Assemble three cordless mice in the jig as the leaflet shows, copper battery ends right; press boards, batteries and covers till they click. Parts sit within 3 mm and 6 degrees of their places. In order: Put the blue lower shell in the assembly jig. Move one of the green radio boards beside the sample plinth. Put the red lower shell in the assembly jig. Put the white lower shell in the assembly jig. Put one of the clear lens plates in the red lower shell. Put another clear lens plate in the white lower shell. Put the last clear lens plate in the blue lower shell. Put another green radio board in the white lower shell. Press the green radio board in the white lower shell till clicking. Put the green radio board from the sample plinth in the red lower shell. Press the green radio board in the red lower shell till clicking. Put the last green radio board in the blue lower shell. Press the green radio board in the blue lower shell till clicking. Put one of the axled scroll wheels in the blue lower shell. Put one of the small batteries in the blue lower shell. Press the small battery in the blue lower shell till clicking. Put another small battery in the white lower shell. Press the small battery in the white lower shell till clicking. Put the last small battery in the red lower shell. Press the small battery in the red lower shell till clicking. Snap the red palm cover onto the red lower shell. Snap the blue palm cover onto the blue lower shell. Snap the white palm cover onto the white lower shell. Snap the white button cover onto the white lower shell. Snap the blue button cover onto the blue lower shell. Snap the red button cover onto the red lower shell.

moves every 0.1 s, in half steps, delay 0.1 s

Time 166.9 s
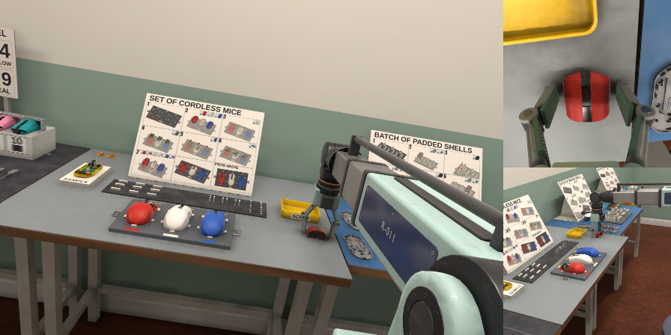C519 R570617471500600500599500487069e569558446

hold
hold
hold
R500498500
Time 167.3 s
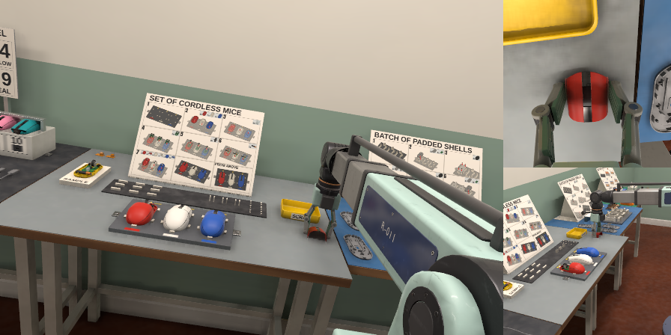C519 R570617471500600500599500487052e569558446

R498488499
R494472500
R477444498
R454422497500498500500
R418422497
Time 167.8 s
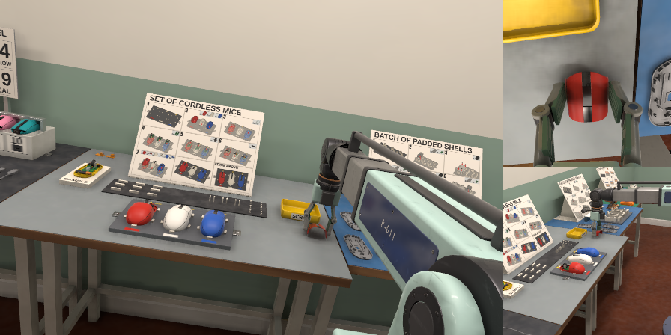C519 R567611471500600500599500487052e566551446

R386440495500496500500
R365468494
R355486492500496500500
R353496493500496500500
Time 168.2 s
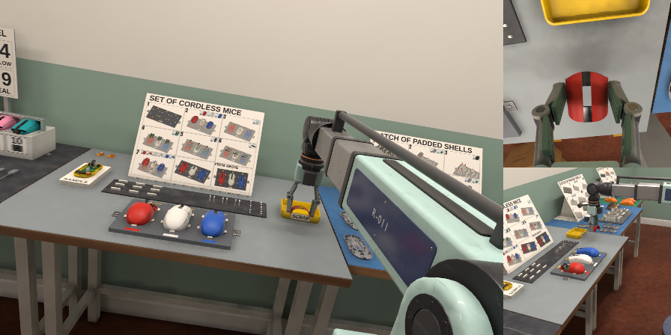C519 R548601470501600500599499489052e547544445

R352500495499496502500
R353500493499496502500
R353500493499496502500
R353500493
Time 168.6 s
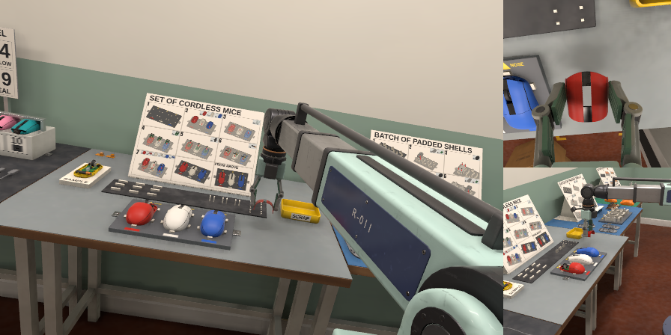C519 R525601469501600500600499491052e531544445

R353500493499496502500
R353502493499496502500
R353500493500496500500
R353500493502496501500
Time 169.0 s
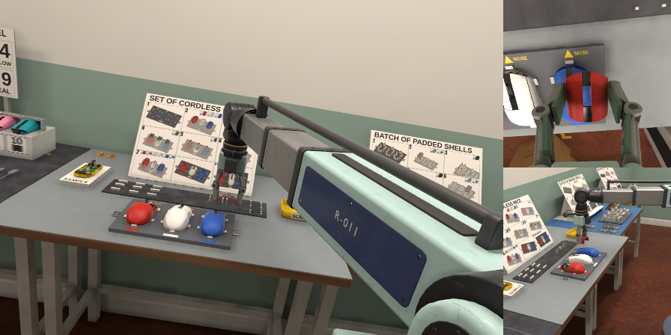C519 R496601468500600500600499493052e502544445

R353500493502496501500
R353502493499496502500
R353504493499496502500
R362510492499496502500
